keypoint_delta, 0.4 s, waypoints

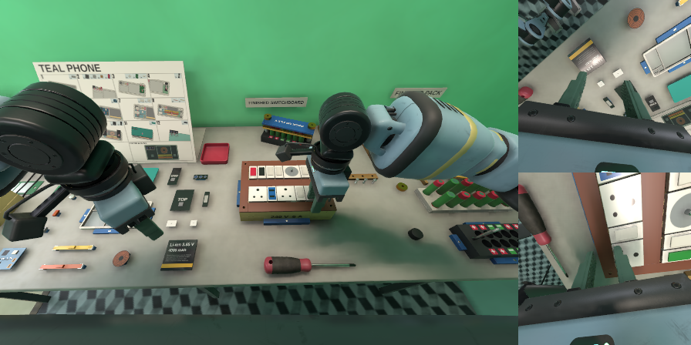R 130 377 227, 0 100 -9, -2 9 100, 29. L -209 323 153, -1 100 0, -68 0 73, 55. Base. Head 0 50. Camera 448, 0 77 64, 100 0 0

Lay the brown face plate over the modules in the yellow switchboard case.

R502496503501500499501500499 L500500500 B500500500 E500500
